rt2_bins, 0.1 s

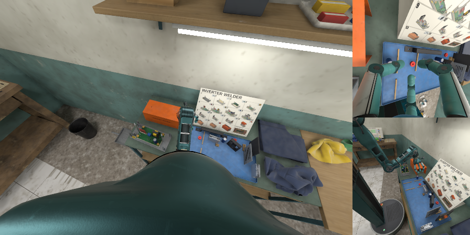R 507 -18 146, 20 -45 -87, -47 -83 32, 35, tips 0 -26 152, 22 13 152, -23 13 152. Base. Camera 98 13 843, 53 10 -84, 19 -98 0

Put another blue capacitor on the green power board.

0 127 130 126 142 127 109 194 128 128 128 128 128 128 128 128 128 128 128 128
